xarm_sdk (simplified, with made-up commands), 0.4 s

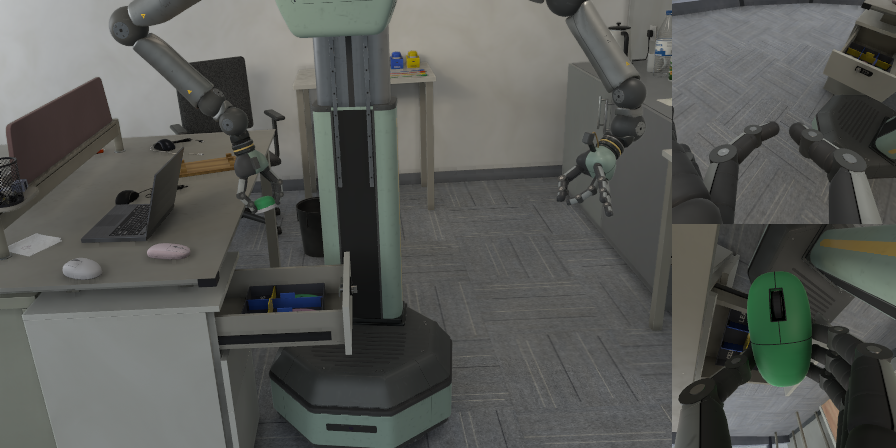R 60 -236 261, 8 29 -95, -62 77 18, 49, tips 0 -35 145, 23 33 147, 0 32 147, -23 27 147. L 209 537 326, 53 -63 -57, -77 -64 0, 10, tips 0 15 145, 23 -102 129, 0 -12 147, -23 -101 131. Base. Camera 1793 284 912, -91 -17 -38, -16 99 -6
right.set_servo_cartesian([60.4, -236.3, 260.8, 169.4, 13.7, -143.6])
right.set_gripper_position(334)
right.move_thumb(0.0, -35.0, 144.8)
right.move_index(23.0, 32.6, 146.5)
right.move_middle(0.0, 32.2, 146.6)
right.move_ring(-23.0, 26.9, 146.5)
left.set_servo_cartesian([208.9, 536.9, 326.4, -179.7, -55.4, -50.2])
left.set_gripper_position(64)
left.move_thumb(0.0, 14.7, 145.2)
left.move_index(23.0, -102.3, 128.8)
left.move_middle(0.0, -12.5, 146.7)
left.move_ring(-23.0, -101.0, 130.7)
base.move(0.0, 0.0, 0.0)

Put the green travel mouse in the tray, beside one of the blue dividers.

right.set_servo_cartesian([96.0, -200.1, 247.9, 167.9, 15.7, -126.6])
right.set_gripper_position(236)
right.move_thumb(0.0, -24.7, 143.1)
right.move_index(23.0, 27.8, 145.5)
right.move_middle(0.0, 25.6, 145.6)
right.move_ring(-23.0, 21.3, 145.5)
left.set_servo_cartesian([209.1, 537.0, 326.3, -179.7, -55.4, -50.2])
left.set_gripper_position(67)
left.move_thumb(0.0, 15.2, 145.3)
left.move_index(23.0, -102.4, 128.7)
left.move_middle(0.0, -12.8, 146.9)
left.move_ring(-23.0, -103.5, 129.0)
